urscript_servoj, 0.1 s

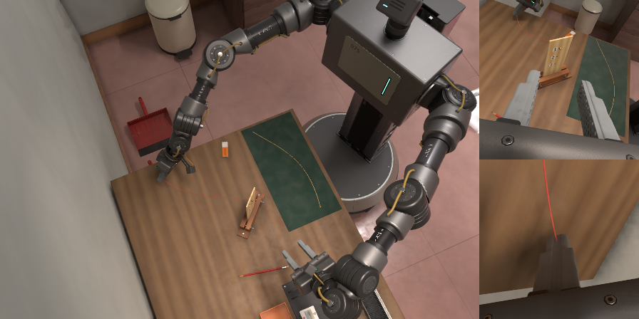R joints 88 20 -121 50 -35 -5 18, 804 -298 37, 59 -3 -81, 76 36 54, 0. L joints 104 19 -128 23 -30 101 -125, 697 240 347, -14 -86 -50, -99 16 0, 41. Torso joints 705. Base. Camera 939 351 1600, -23 -30 -93, -74 68 -4
servoj([1.5316, 0.3467, -2.1149, 0.8730, -0.6141, -0.0948, 0.3075]) # right
rq_move(255) # right
servoj([1.8201, 0.3396, -2.2407, 0.3947, -0.5217, 1.7627, -2.1865]) # left
rq_move(161) # left
set_torso([0.705])
set_base([0.000, 0.000, 0.0000])

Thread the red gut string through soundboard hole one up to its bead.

servoj([1.5354, 0.3480, -2.1120, 0.8872, -0.6200, -0.1039, 0.3136]) # right
